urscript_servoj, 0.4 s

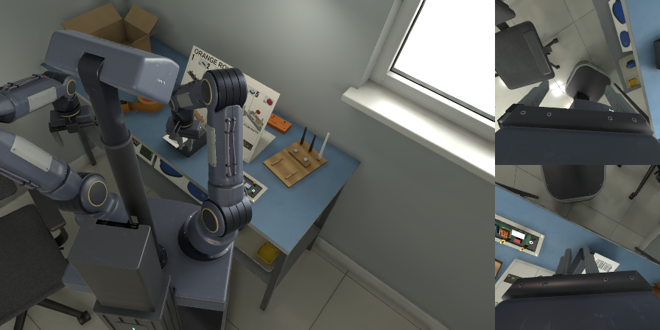R joints -43 37 -13 107 -12 47 43, 385 -11 123, 0 0 -100, 3 100 0, 22. L joints -8 -11 -14 125 -25 66 29, 280 300 213, 0 0 -100, 41 -91 0, 110. Torso joints 486. Base. Camera -443 -239 1119, 62 0 -79, 11 -99 8
servoj([-0.7514, 0.6521, -0.2301, 1.8723, -0.2173, 0.8287, 0.7504]) # right
rq_move(203) # right
servoj([-0.1389, -0.1957, -0.2374, 2.1887, -0.4361, 1.1447, 0.5053]) # left
rq_move(0) # left
set_torso([0.486])
set_base([0.000, 0.000, 0.0000])

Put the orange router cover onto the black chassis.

servoj([-0.7274, 0.6103, -0.2814, 1.8989, -0.1778, 0.8417, 0.8353]) # right
rq_move(110) # right
set_base([0.000, 0.000, -0.0002])
